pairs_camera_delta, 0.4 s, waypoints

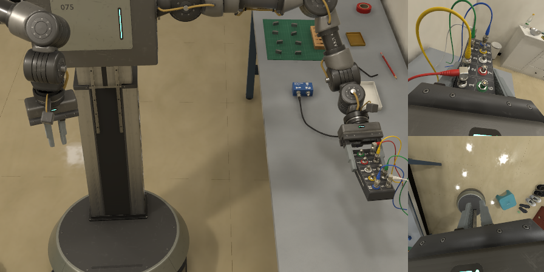R -346 8 1573, -1 76 65, -94 21 -27, 17. L 443 80 1808, 12 88 -45, -99 7 -11, 70. Camera 1424, 1 -76 -65

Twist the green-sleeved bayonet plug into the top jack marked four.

R: position x=+0 y=+0 z=+0 | L: position x=-50 y=+102 z=+79 rotation rx=-0.4 ry=+0.0 rz=-0.3 grip=-10
